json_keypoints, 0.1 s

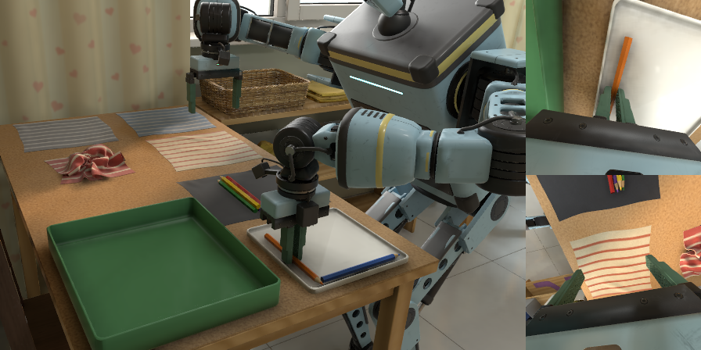R 451 -270 144, 1 0 -100, 100 0 1, 110. L 547 220 16, -1 1 -100, -100 1 1, 10. Base. Camera 1028 847 506, -50 -77 -40, -85 53 5
{"right": {"points": [449.9, -270.6, 264.0, 385.6, -269.9, 143.7, 515.6, -270.3, 144.4]}, "left": {"points": [548.4, 218.9, 136.3, 532.2, 220.0, 16.5, 562.7, 219.7, 16.2]}, "base": [0.0, 0.0, 0.000]}

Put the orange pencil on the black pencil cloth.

{"right": {"points": [450.2, -270.4, 263.9, 385.9, -269.7, 143.5, 515.9, -270.1, 144.2]}, "left": {"points": [549.8, 218.7, 136.3, 534.8, 219.8, 16.5, 562.9, 219.4, 16.2]}}
